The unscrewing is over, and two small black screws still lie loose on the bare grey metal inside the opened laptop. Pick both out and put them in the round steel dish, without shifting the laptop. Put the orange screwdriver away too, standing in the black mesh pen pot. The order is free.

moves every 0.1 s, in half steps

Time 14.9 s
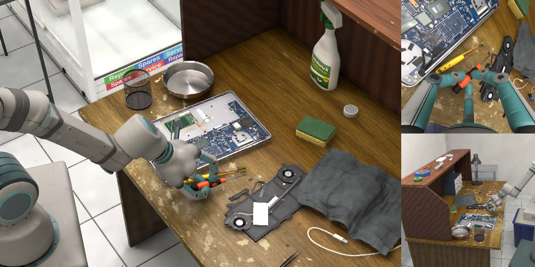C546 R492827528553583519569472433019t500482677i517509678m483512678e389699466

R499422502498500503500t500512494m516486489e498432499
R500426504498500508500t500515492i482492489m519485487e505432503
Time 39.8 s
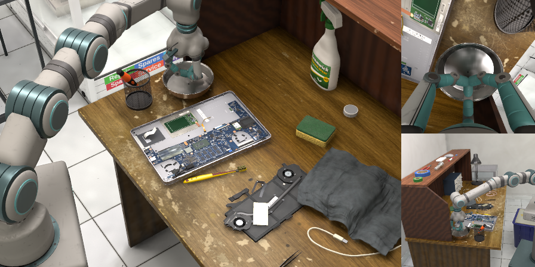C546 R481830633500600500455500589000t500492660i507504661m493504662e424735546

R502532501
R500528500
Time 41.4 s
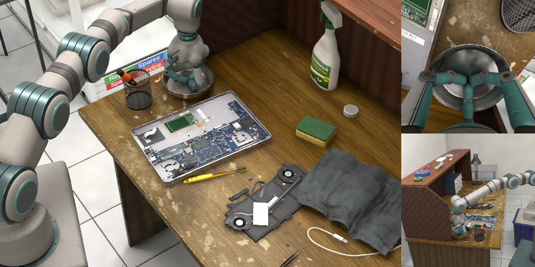C546 R481836633500600500455500589010t500485660i513508661m487507661e425738547

Ri501500500
hold
hold
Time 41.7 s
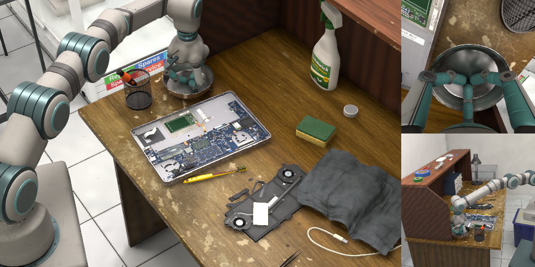C546 R481836633500600500455500589011t500485660i514508661m487507661e425738547

R499486497t500488500i510506500m490506500
R497468496t500485501i512507500m488508500
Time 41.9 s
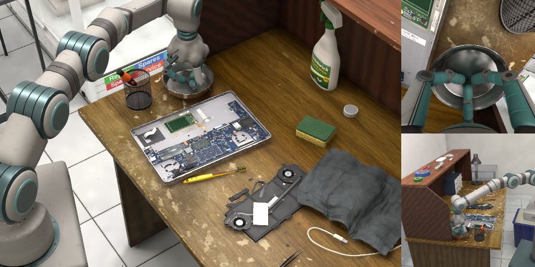C546 R481834633500600500455500589023t500478661i518510660m482510661e425737546

R497444494m490506500
R494428490t500495500
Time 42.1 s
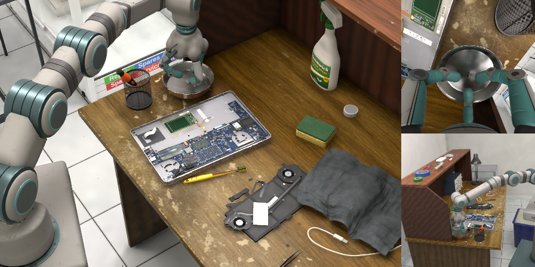C546 R481827632500600500455500589037t500471661i525514661m476514661e424733545

R494416490
R492422489
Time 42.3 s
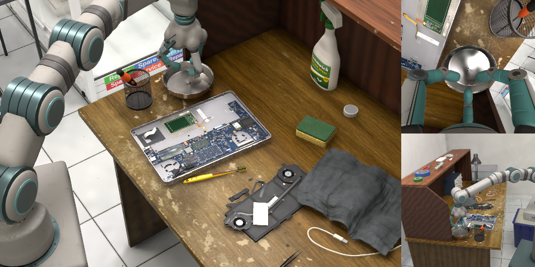C546 R480818631500600500455500589039t500470661i525514661m475515661e423727543

R495440493
R497462496
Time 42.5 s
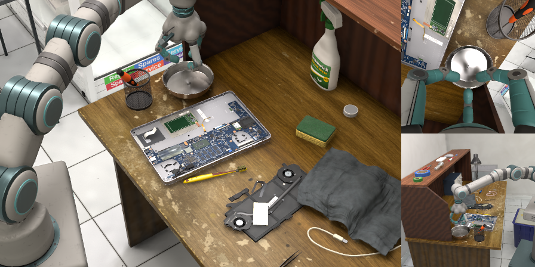C546 R480812630500600500455500589039t500470661i525515661m475515661e422723542

R497484496
hold
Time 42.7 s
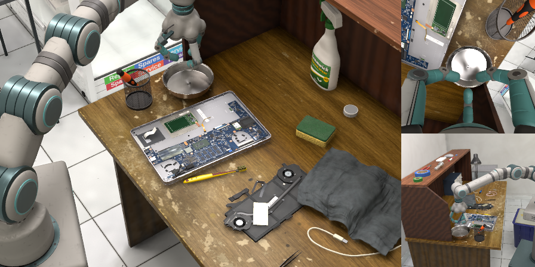C546 R479811630500600500455500589039t500470661i525515661m475515661e422722541

hold
hold
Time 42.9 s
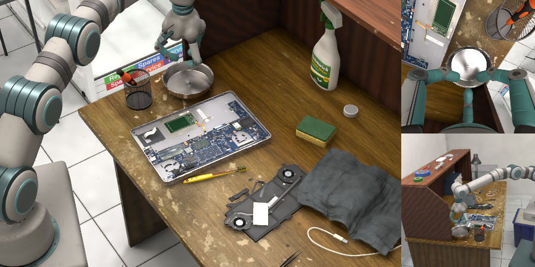C546 R479811630500600500455500589039t500470661i525515661m475515661e422722541

hold
hold
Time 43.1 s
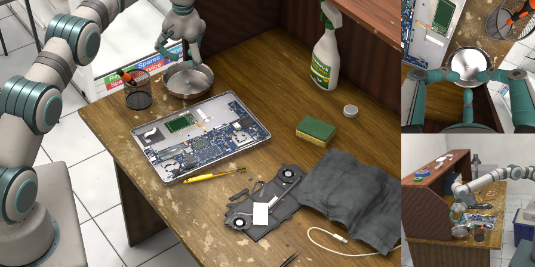C546 R479811630500600500455500589039t500470661i525515661m475515661e422722541

hold
hold
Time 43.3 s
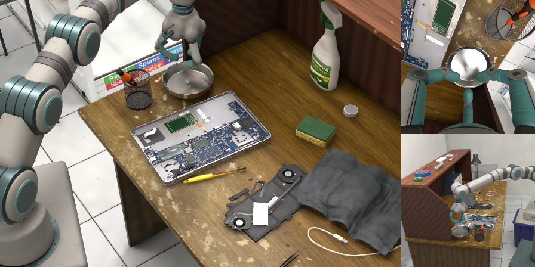C546 R479811630500600500455500589039t500470661i525515661m475515661e422722541

R500498500
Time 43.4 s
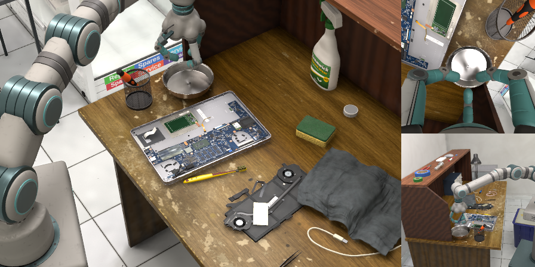C546 R479811630500600500455500589039t500470661i525515661m475515661e422722541

done
